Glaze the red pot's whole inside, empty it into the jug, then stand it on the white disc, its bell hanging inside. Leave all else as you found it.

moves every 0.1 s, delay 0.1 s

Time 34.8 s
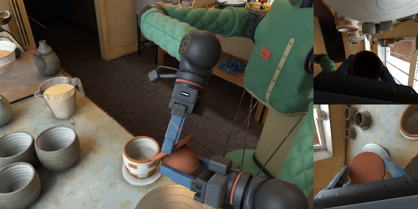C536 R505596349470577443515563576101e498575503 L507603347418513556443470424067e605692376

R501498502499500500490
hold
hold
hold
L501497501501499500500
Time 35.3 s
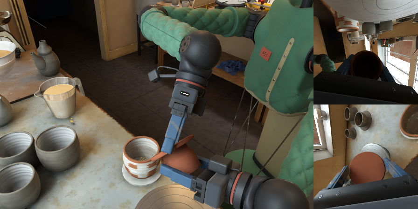C536 R505596349470576443515563576101e497575503 L506603347418513556443469424067e605692376

hold
hold
hold
hold
hold
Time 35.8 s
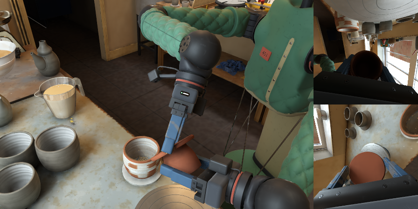C536 R505596349470576443515563576101e497575503 L507603347418513556443470423067e605692376

L500498502500500500529
hold
hold
hold
L501498501
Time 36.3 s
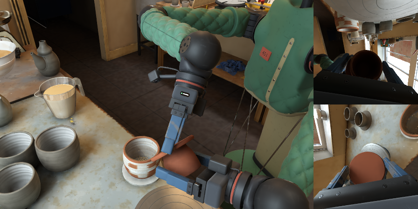C536 R505596349470576443516563576101e497575503 L506603347418513556443470424096e605692376

hold
L502498501
L506497498
L512496494
L523495487e508499493
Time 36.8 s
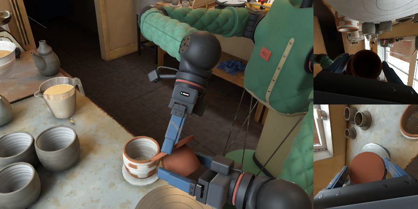C536 R505596349470576443515563576101e497575503 L508602346418513556443470423096e605692376

L531493481e512498490
L536492477e515497487
R500498503500500501500 L537492477e517497486
R499498505502500503500 L531494481e514497488
R496498509503499505500 L525494485
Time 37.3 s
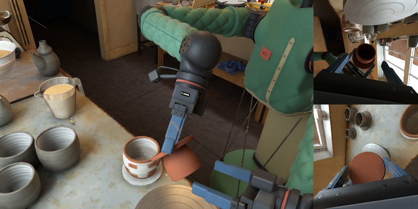C536 R505596349468576444514563577101e497574503 L526600333418513556443470423096e614690369

R493499515505499508500 L518495491
R488501523508498512500 L511496495
R484503530513497516500
R480506537516497519500
R480509540518496520500
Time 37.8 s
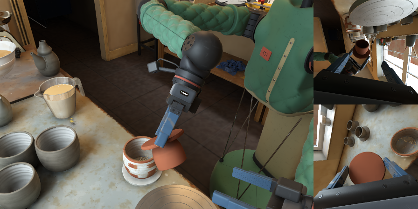C536 R498599362452576456497549587101e496566509 L531599330418513556443470423096e617689366

R478513541520496520500e502479509 L501498501
R480514538520497519500
R483513535520498517500
R487513528518498513500
R490511520514499510500
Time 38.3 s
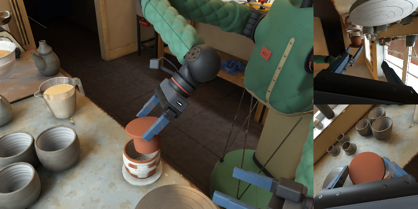C536 R489606379432570477482515597101e497556514 L531599330418513556443470423096e617690366

R494507513510499507500
R498503508506500504500
R500500505
hold
hold
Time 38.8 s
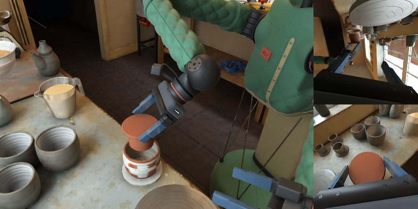C536 R486610383426566485480500598101e498553514 L531599330418513556443470423096e617690366

hold
R501504501
R501511501
R501519501501500500500
R500523501502499500500
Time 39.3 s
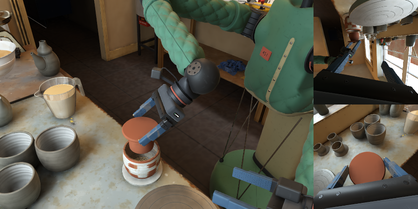C536 R486613383427566485480500598101e498555514 L531599330418513556443470423096e617690366

R500524501
R501522501
R502518502
R501513502e501510491
R501509501
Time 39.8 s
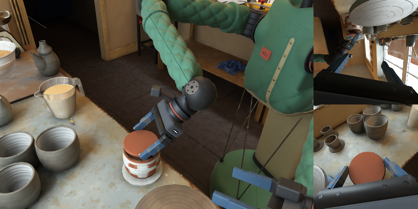C536 R486626383427567486479499598101e497561512 L531599330418513556443470423096e617690366

R501507501
R501505502
R501504502500500500510
hold
hold
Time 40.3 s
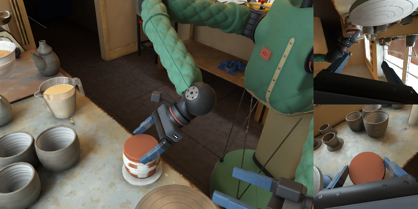C536 R486629383426566486479498598101e497562511 L531599330418513556443470423096e617690366

hold
hold
hold
hold
hold
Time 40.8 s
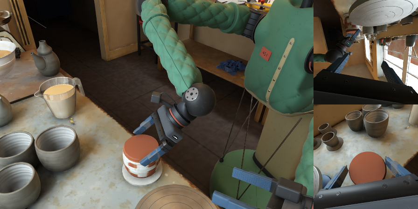C536 R486630383427567486479498598110e496563511 L531599330418513556443470423096e617690366

hold
hold
R500497501
R501491502
R503483502
